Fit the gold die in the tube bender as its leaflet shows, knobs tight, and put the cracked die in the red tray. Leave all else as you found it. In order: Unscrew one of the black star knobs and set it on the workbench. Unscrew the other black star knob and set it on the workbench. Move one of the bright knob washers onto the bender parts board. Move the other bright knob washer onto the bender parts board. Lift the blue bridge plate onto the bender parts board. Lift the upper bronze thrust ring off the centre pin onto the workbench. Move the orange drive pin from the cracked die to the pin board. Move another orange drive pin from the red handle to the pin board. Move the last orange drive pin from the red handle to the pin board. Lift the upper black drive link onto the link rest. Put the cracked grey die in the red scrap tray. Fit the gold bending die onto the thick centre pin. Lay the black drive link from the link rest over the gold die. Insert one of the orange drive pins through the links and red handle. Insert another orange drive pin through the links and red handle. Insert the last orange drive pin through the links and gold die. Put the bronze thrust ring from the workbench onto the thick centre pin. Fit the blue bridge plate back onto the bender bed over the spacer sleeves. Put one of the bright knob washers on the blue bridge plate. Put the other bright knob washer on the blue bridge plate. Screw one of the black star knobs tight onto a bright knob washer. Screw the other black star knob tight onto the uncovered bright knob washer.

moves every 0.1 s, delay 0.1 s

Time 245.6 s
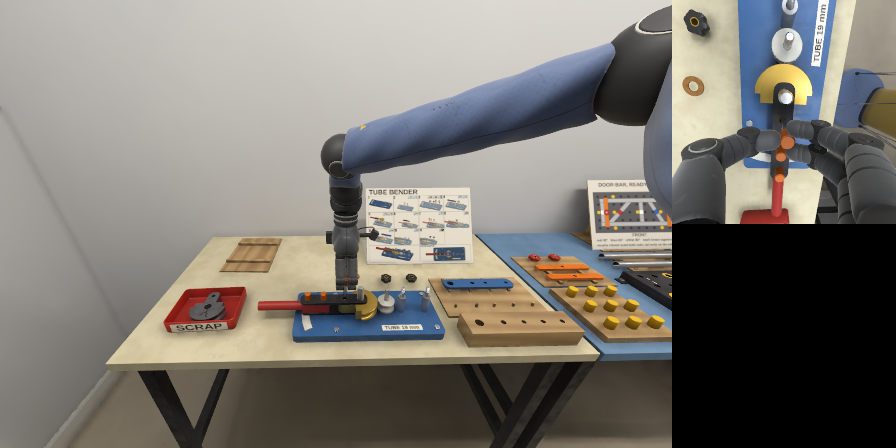C527 R505615389500600493502493400005t500485658i515512659m485513660e591494335

R499500500
R499501501
R499502501
R499503501
R499504500
R498505499
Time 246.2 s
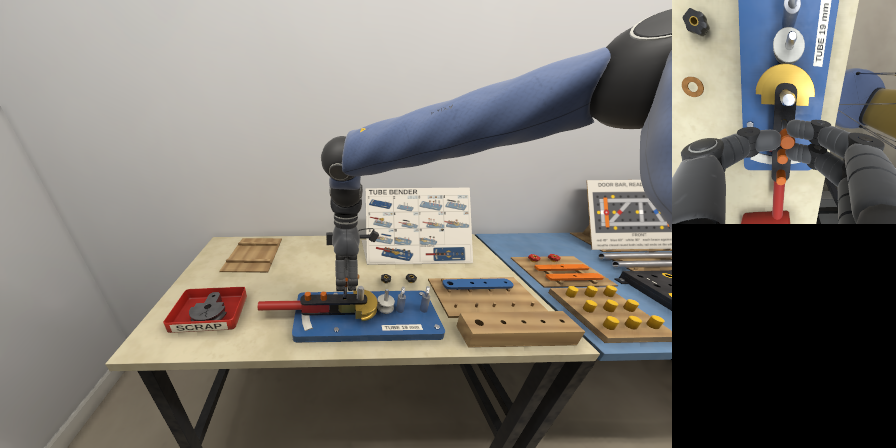C527 R505617390500600493502493400005t500485658i515512659m485513660e591495336

R498505499
R499505499
R499504499
R499504499
R499505500
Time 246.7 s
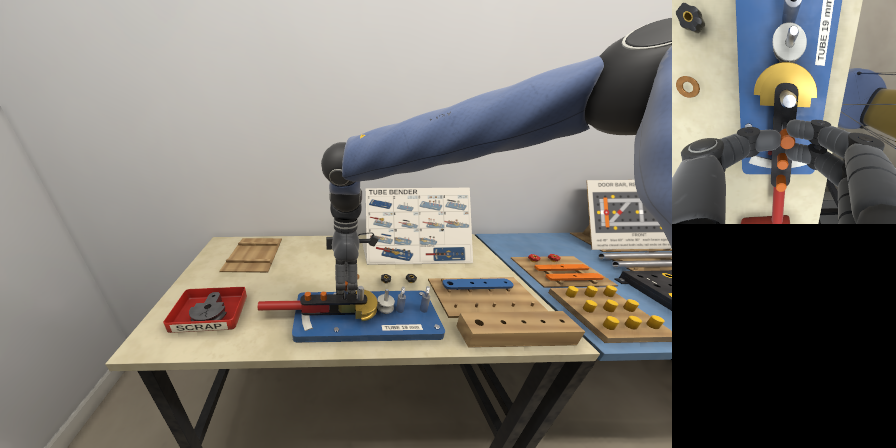C527 R505620389500600493502493400005t500485658i515512660m485513660e591497337

R499505500
R499505499
R499505499
R499505499
R499504499
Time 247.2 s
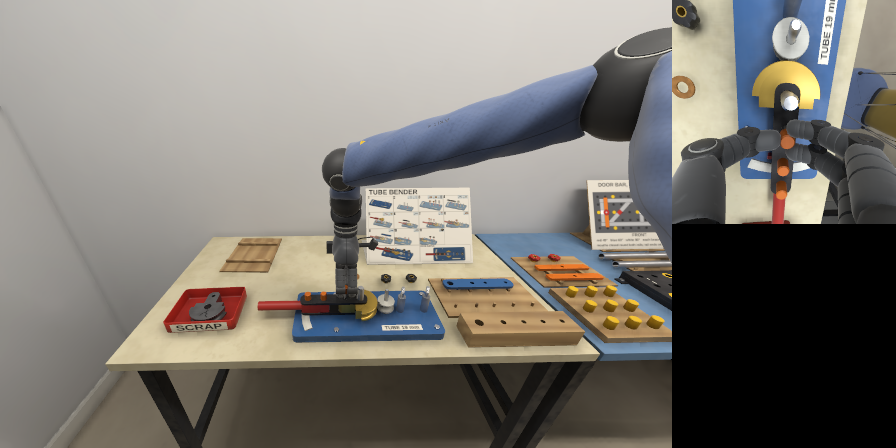C527 R505623390500600493502493400005t500485658i515512660m485513660e591499338

R499504499t500504497i500498499m500495497
R499505500
R499505500
R499505499t500503498i500499500m500496498
R499505499
